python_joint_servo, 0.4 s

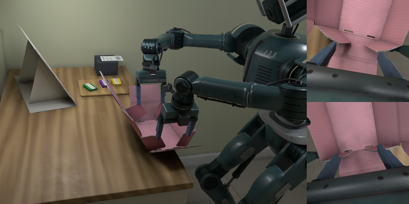R joints 84 33 -79 90 -87 85 -36, 497 -88 893, 0 26 -96, 100 5 2, 87. L joints 103 43 -106 98 -75 71 -35, 483 154 887, 3 -22 -97, -100 -7 -1, 98. Torso joints 305. Base. Camera 838 1042 1464, -27 -86 -44, -96 26 7
right.servo_j([1.461, 0.575, -1.380, 1.578, -1.514, 1.478, -0.635])
right.gripper.move(0.087)
left.servo_j([1.794, 0.746, -1.849, 1.704, -1.301, 1.236, -0.608])
left.gripper.move(0.098)
torso.move(0.305)
base.move(0.000, 0.000, 0.000)

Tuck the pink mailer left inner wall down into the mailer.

right.servo_j([1.463, 0.541, -1.418, 1.552, -1.504, 1.461, -0.632])
right.gripper.move(0.065)
left.servo_j([1.794, 0.645, -1.886, 1.667, -1.288, 1.192, -0.566])
left.gripper.move(0.070)
torso.move(0.299)
base.move(0.000, 0.000, -0.001)
